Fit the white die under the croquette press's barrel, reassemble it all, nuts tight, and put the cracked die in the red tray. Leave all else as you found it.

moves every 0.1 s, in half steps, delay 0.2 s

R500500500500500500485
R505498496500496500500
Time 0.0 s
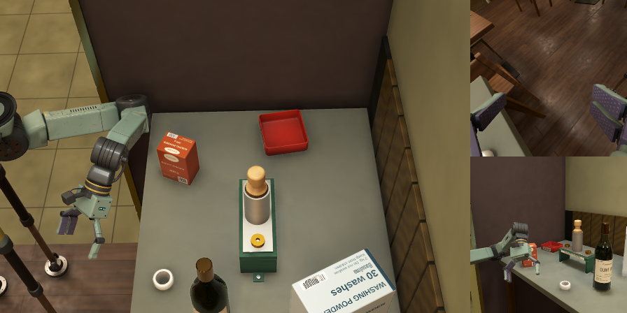C553 R390832431463567436431527568120e410840546

R514492493501490502500
R531484485501482504500
R549476476501472504500
R559472470501464504500
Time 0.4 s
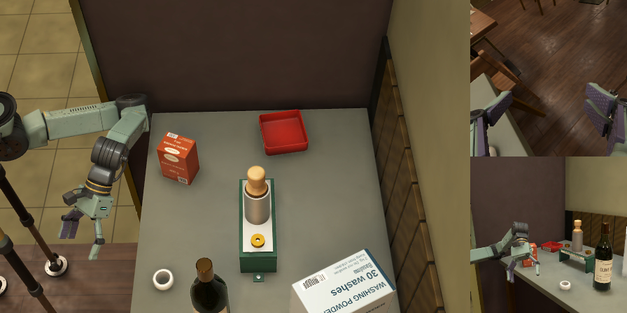C553 R392831430466567434428526564105e411839546

R564468471499460504500
R563470475499462504500
R565470479499462504500
R565468481499460504500
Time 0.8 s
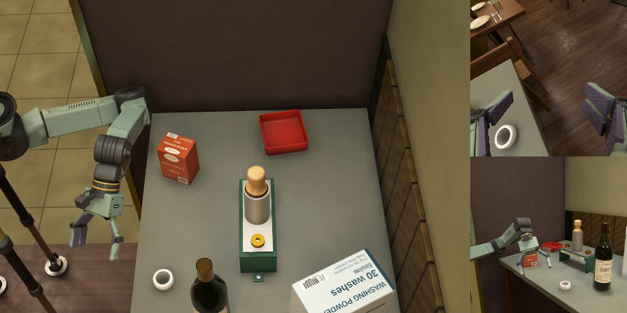C553 R405824424482567428413523543105e412831546

R565468485499462504500
R566468489498462505500
R566470495498462505500
R570468498497460503500
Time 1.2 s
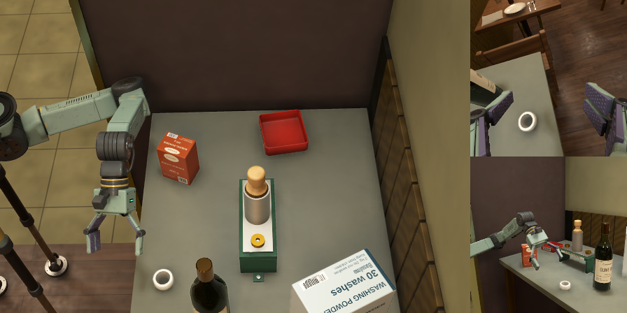C553 R419817420500566425403519517105e412821545

R566468502497460503500e497464497
R567468508497460503500
R566468512497462503500
R565468515497462503500
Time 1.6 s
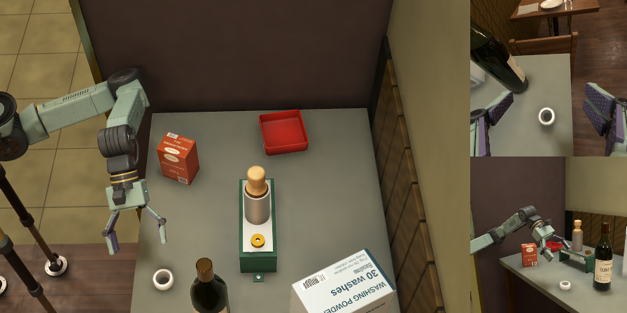C553 R434810420520565427402515487105e412813545

R562468520497462503500
R562468524497460503500
R561468529494460502500
R558468532494462502500
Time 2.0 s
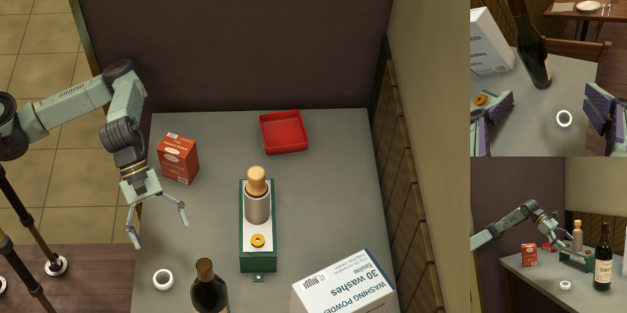C553 R448804424538565434409511459105e410805544

R560466538496462501500
R557466539496460501500
R554466542494460502500
R549466548494462500500
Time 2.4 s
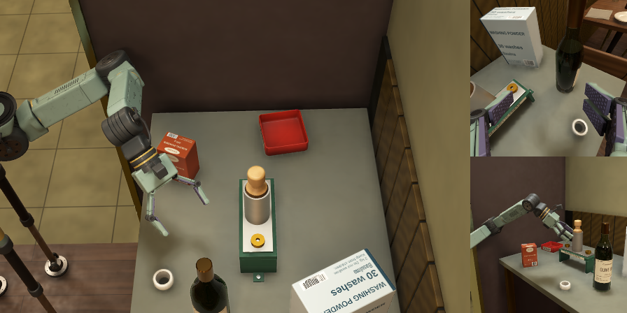C553 R461796431555564445425508434105e408797544

R546466551496462499500e492480496
R545466554496460499500e502496489
R544466557496460499500e502496489
R539468556496462499500e500494489
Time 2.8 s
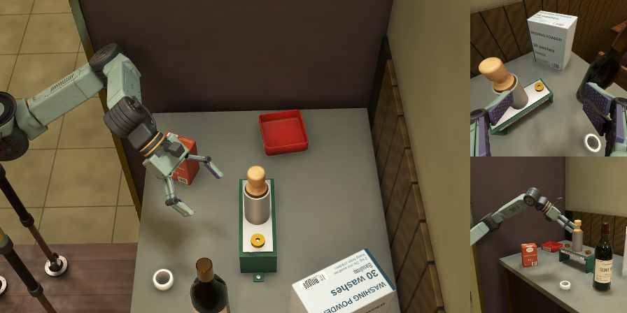C553 R472789442568562461447504415105e405790544

R536466557496462499500e503498486
R528474547497470499500
R520482531497480499500
R511490517499488498500
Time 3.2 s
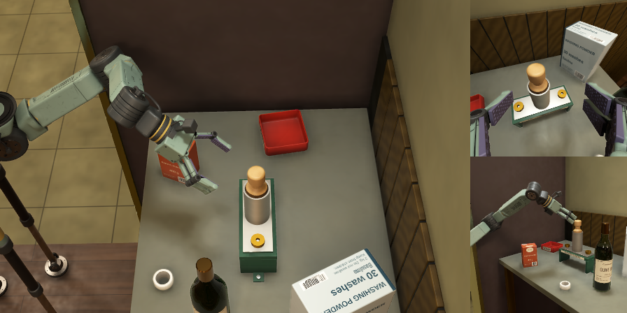C553 R480782454576561479473501404105e406790541

R503496508
hold
R500500500
R500500500500500500460
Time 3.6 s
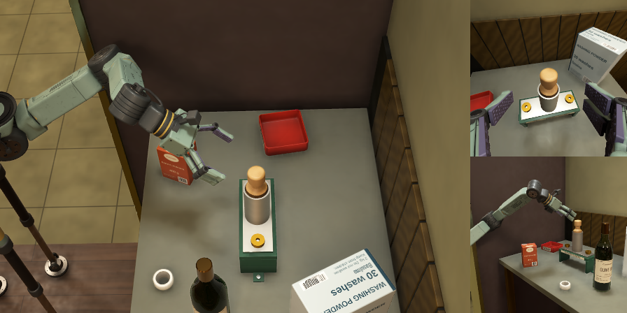C553 R482780458578560484480500402105e405788540

R506504498500500500460
R516512496500500500460
R530522494500500500462
R543532491
R550534491
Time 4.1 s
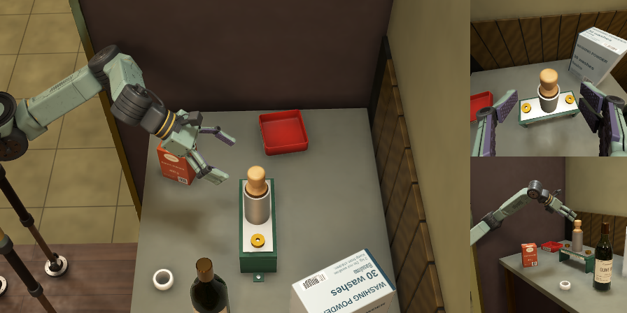C553 R483781457578560484480500402089e406788540

R547534489
R540530492
R534526494
R528520494
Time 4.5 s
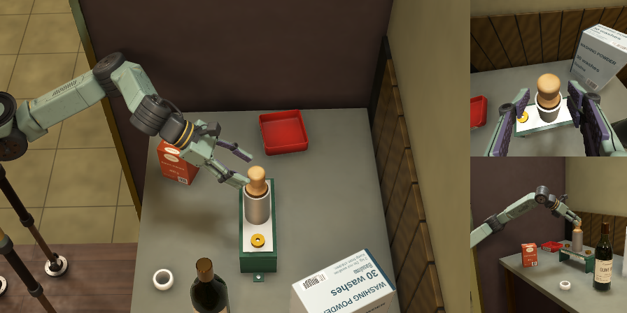C553 R493788455578561484480500402060e408792536

R522518496
R514512497
R506504498
hold
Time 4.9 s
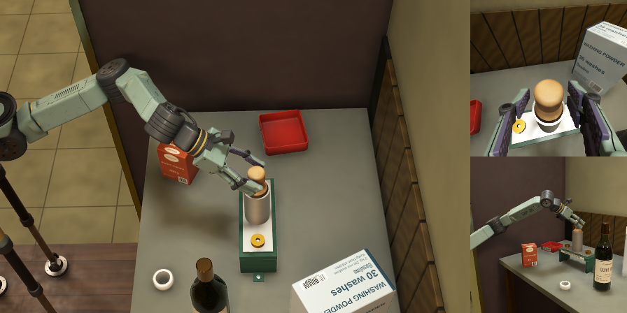C553 R499793454578560484480500402060e410795534

R500500500500500500460
R500500500500500500460
R500500500500500500460
R500500500500500500460
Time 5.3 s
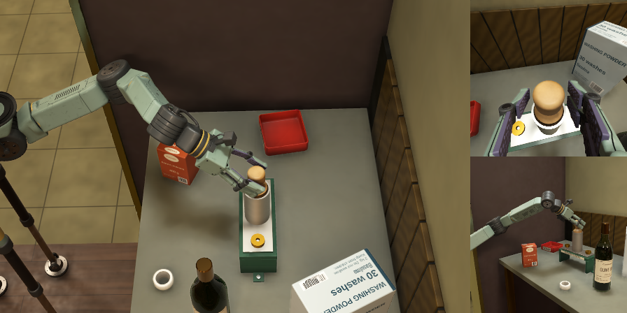C553 R500794454578560484480500402059e410795534

R500500500500500500460
R500500500500500500460
hold
hold
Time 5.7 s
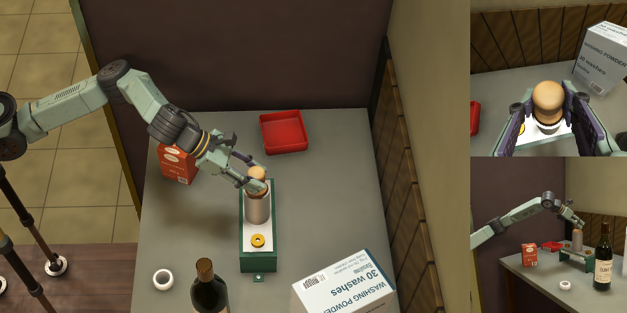C553 R500794454578560484480500402040e410795534

hold
hold
R500488500
R500472500
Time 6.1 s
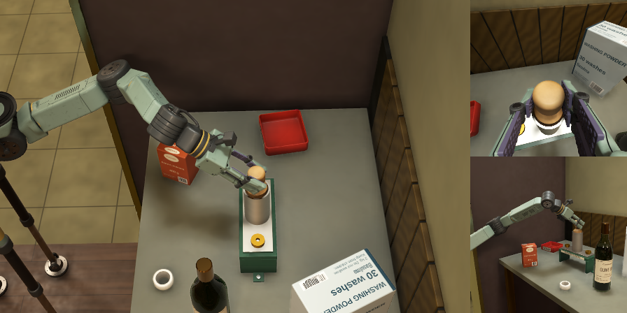C553 R500794454578560484480500402039e410795534

R498450501
R498432501
R500422500
R499422498e491468463
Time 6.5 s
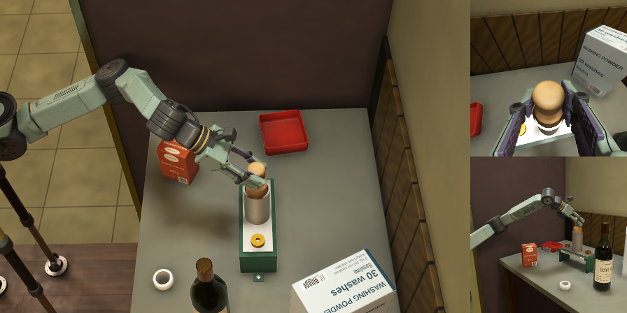C553 R500788454578560484480500402039e410792532

R500422500e493478458
R500428500e493480456
R500446500e493484464
R500464500e496490476
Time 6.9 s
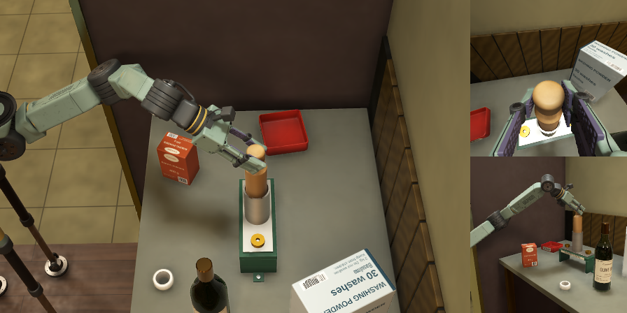C553 R500771454578561484480500402039e408785523

R500484500
hold
R500500500
hold
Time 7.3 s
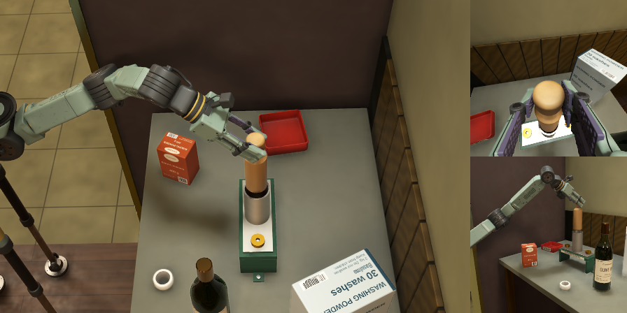C553 R500763454578560484480500402039e407782517

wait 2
B500499500
B500496501
B499492503
B499488505
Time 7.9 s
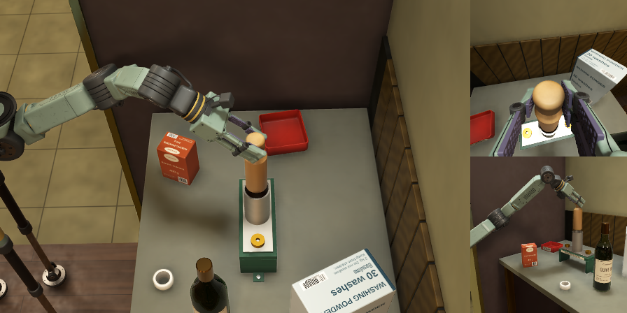C553 R500763454578560484480500402039e407782517

B499484507
B498479508
B498476510
B498473511
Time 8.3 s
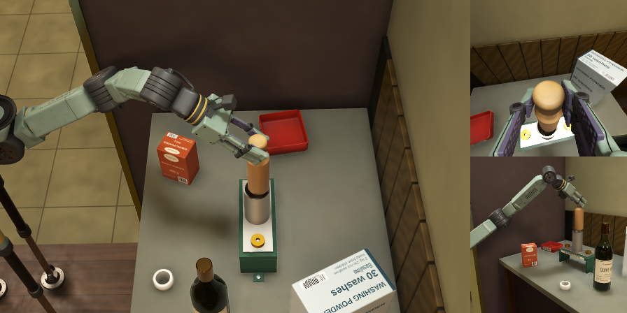C553 R502763452578560485481500402039e408782515

B498470512
B497466513
B497463514
B497461515
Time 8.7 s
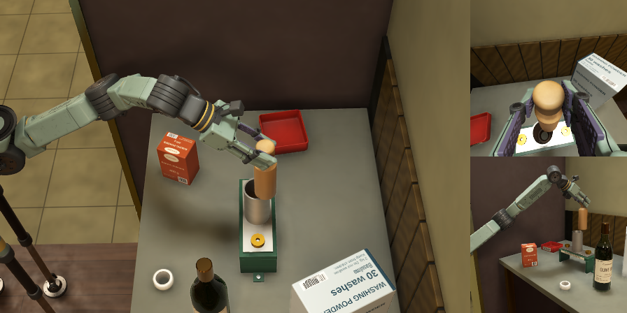C553 R506763448579560488484500401039e410782508

B497460516
B497459517
B497457517
B497457517
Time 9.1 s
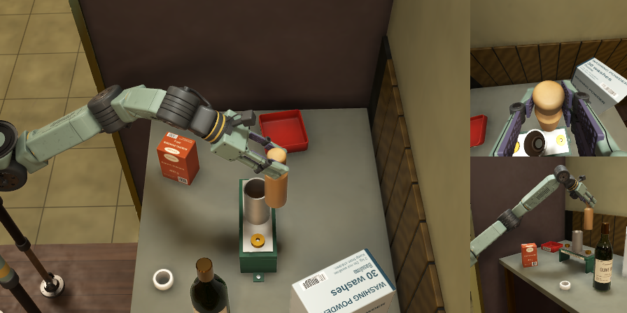C553 R512763443579560491489500401039e413782497

B497456517
B497456518
B497456517
B497457517
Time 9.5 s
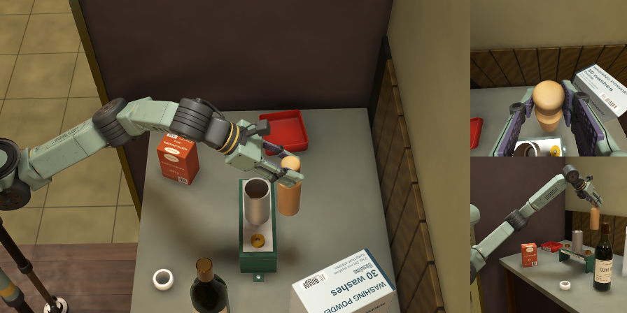C553 R519763437580560496494500400039e418782486

B497459516
B497461516
B497462515
B497465514
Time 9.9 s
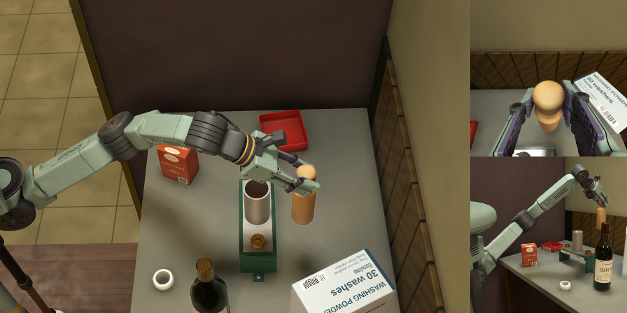C553 R527763431580560500499500400039e423782476

B497467513
B498471512
B498474510
B498478509
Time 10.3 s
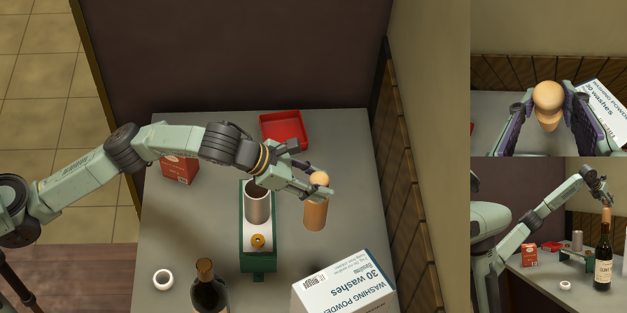C553 R533763427580560503504500400039e427782467

B498482507
B499485506
B499489504
B500494503
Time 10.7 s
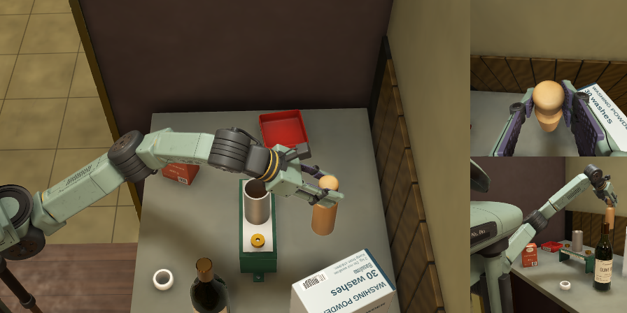C553 R537763425580560505506500400039e430782462

hold
hold
hold
hold
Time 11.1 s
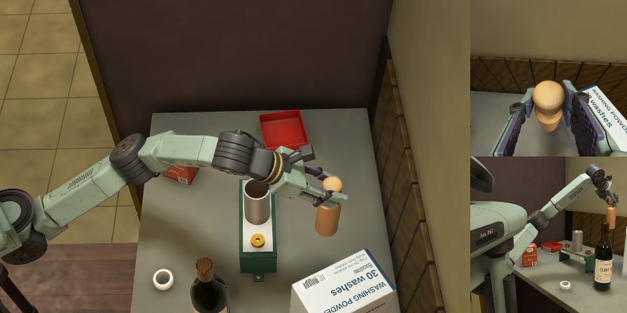C553 R538763424580560506507500400039e431782460

R500514500
R500534500
R500566500500498500500
R498590500
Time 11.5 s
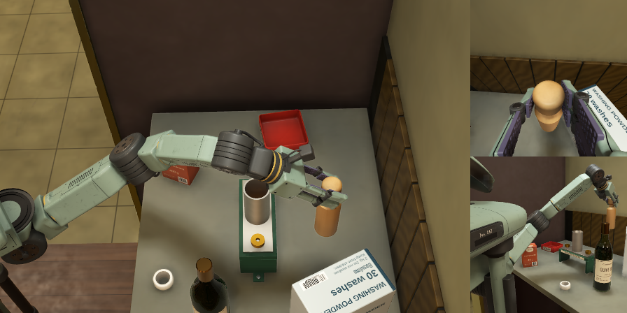C553 R538764424580560506507500400039e431783461

R498604498500498500500
R498610498500496502500
R498612498e505562536
R498612498500498502500e504566532
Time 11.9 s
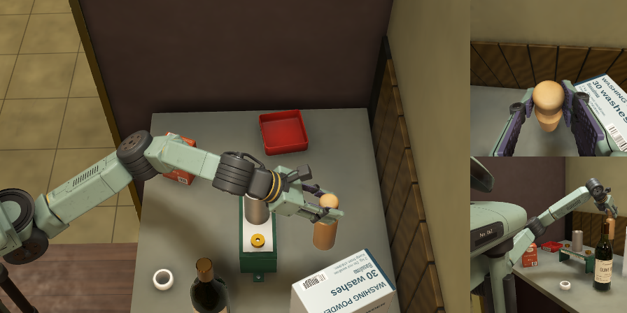C553 R538782424580560507509500400039e432793471

R498608498498498500500
R498598498498498500500
R498578500500498500500
R498556498
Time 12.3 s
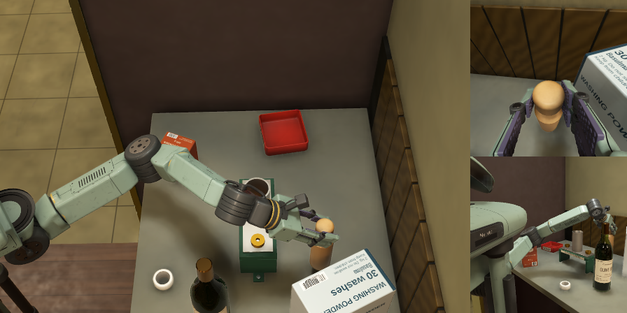C553 R538806424580560509511500401039e433807478

R498536498500498502500
R500526500
R500514500
hold
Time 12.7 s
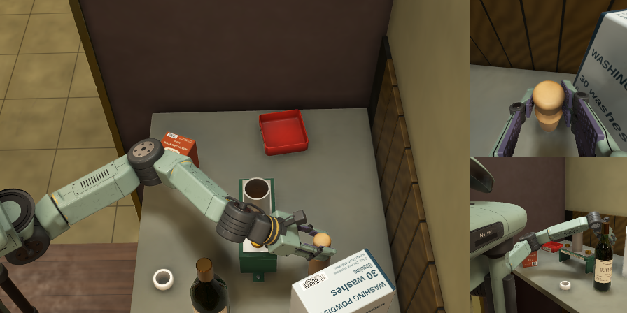C553 R537820423579560510513500401039e433814481

hold
R500506500500500502519
hold
hold
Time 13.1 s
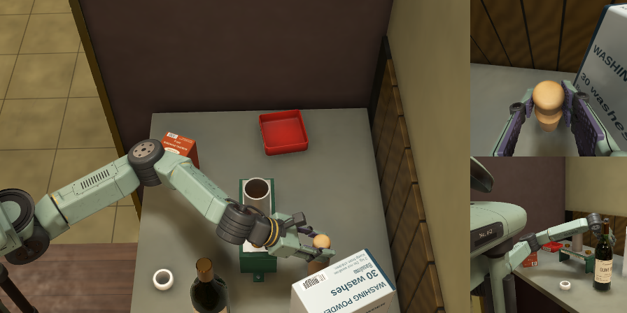C553 R537821423579560510513500401039e433815481

hold
hold
hold
hold
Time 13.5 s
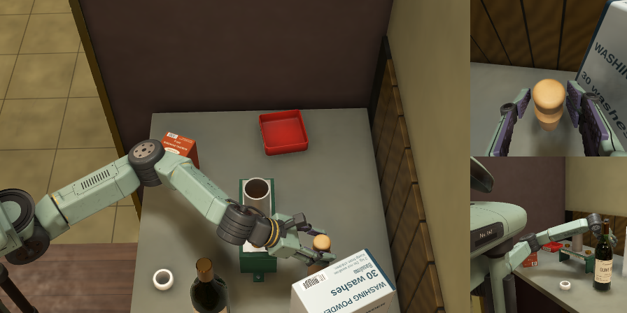C553 R537821423579560510513500401058e433815481

hold
R490490499
R476480498
R460470495
R453466493500504502484
R458470495499512510500
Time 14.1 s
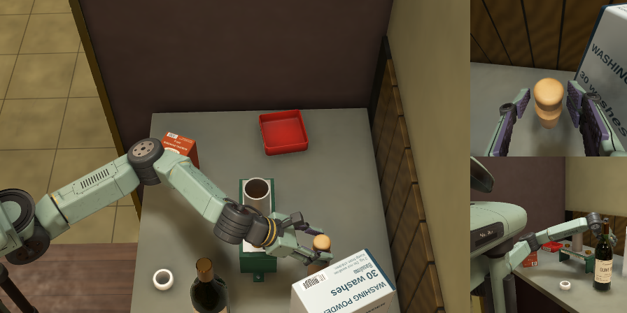C553 R535819423579560510513500401058e432814482

R466478496499520520500
R470484498500526524500
R470486498500528526500
R470490500502528528500
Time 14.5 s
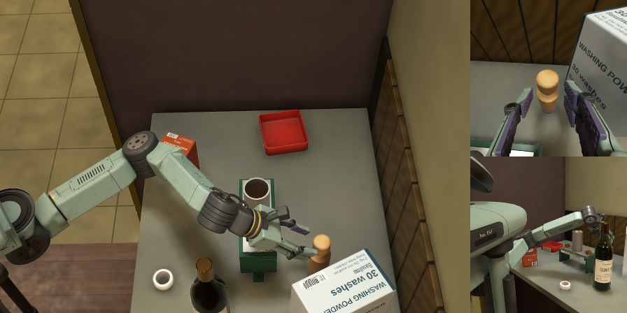C553 R526813422575566504505501400046e430810485

R472494500504530528500
R472498502504528526500
R472500506506528526500
R472502506508528526500
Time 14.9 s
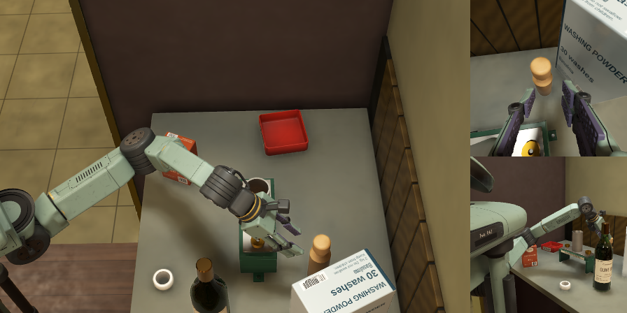C553 R519811422560579490483501402042e429807485

R472504506508528526500
R472508508510528525500
R473510512512528523500e501474488
R473512512514528523500e497468488
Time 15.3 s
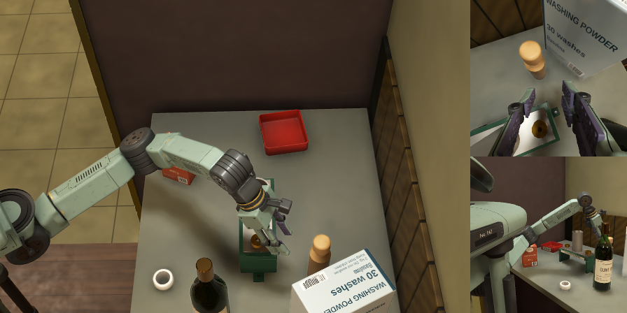C553 R513811423541590483462500408042e430805482

R475514512514528521500e495462488
R475518514514528521500e499472486
R475518516516528521500e501474482
R477520516517528519500e501474482
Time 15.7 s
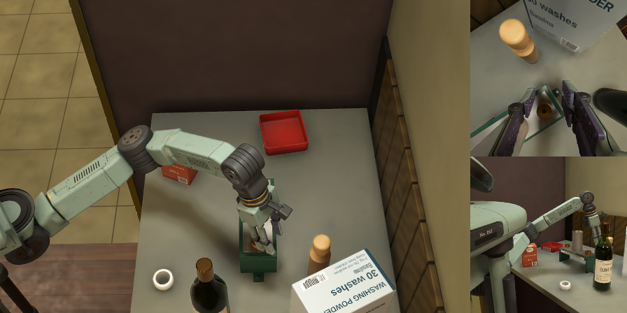C553 R507814425522597486443500418042e430798480

R477520516517526519500
R481516513515520515500
R489514511511514509500e501490492
R494508506506508504500e498488496
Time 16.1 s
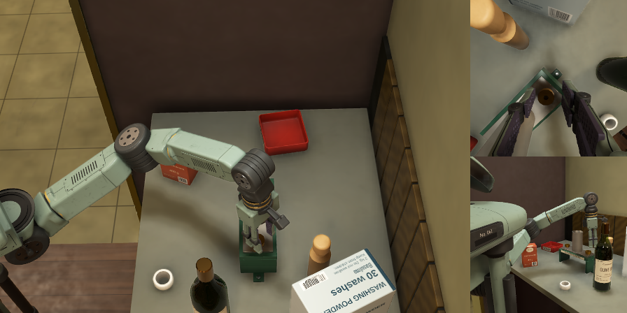C553 R502818429505600495427500432042e430794477

hold
hold
hold
R498506504500506500500
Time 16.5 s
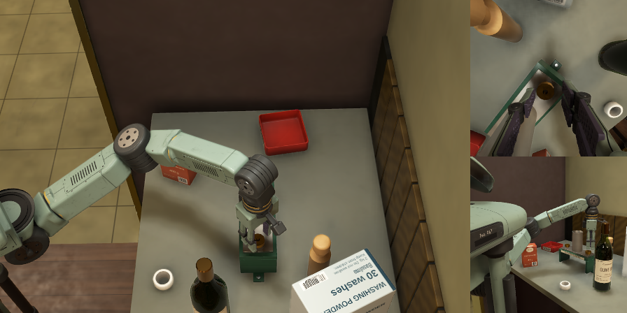C553 R500820430500600500422500437042e430792476

R499514510500514500500
R501526514500522500500
R501532514500526500500
R499528510500522500500
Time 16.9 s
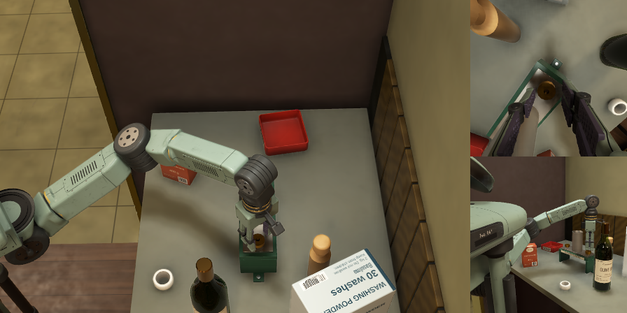C553 R500822432500600500418500443042e429793477

R498522504500516502500e497502508
R500512500500510500500
hold
R500500500
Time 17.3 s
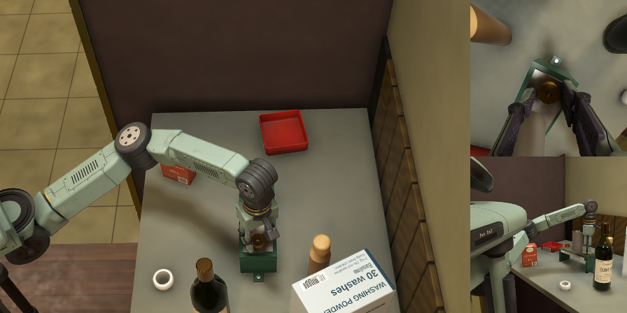C553 R500828433500600500410500456042e429796480

R500500500500500500460
R500500500500500502460
R500500500500500502460
hold
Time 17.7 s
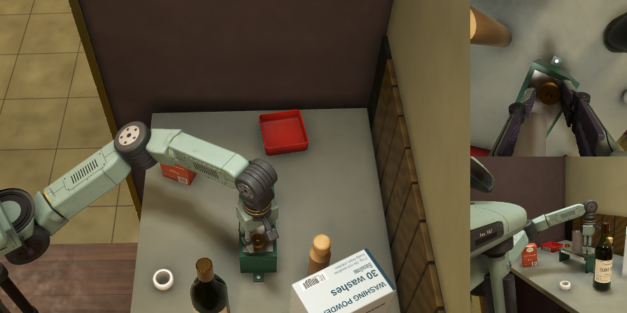C553 R500828433500600500410500457038e428796480

hold
hold
R500500500500498498500
hold
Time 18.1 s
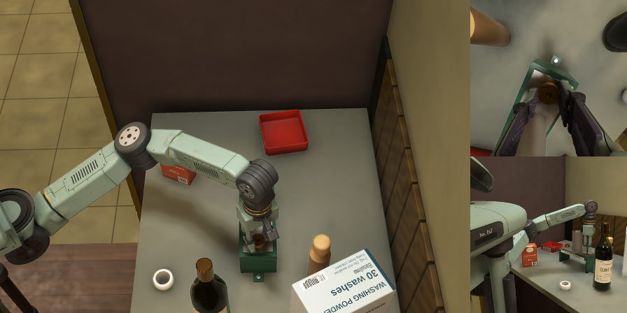C553 R500828433499600500410499457032e429796480

hold
hold
R500500500500480500500
R500500500500456500500
R500500500500430500500
